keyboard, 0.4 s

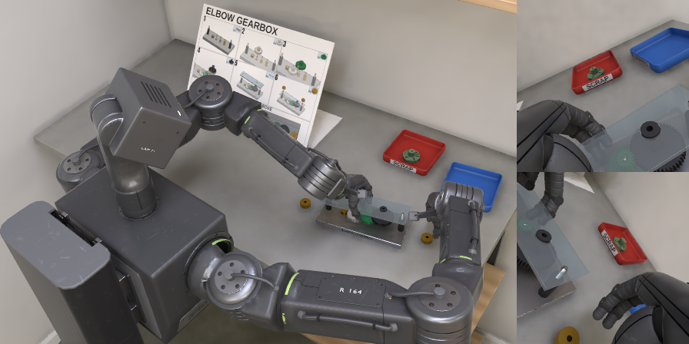R 293 1001 859, 1 100 0, 8 0 100, 35, tips 13 16 104, 20 63 105, 5 63 105, -8 34 55, -18 33 50. L 149 1009 932, 26 96 -10, -43 2 -90, 35, tips 13 -12 104, 20 -64 105, 6 -56 105, -9 -36 47, -18 -35 43. Base. Camera 1909, -6 69 73, 100 8 0

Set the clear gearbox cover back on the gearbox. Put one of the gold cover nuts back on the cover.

L> d1 f6 x14 thumb -2 0 1
